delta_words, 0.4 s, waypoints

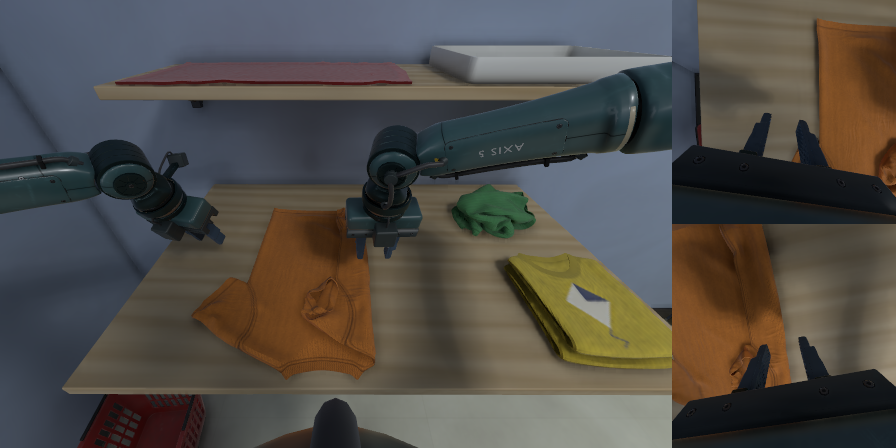R 71 338 351, -1 98 22, 100 0 3, 41. L -258 344 402, 11 90 41, 97 -1 -25, 36. Base. Head 0 38. Camera 1206, 0 62 79, 100 0 0

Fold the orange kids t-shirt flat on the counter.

R left 68 down 19 near 45 tipnear 8 cw 2 open 3 L right 0 B500500500 E500500
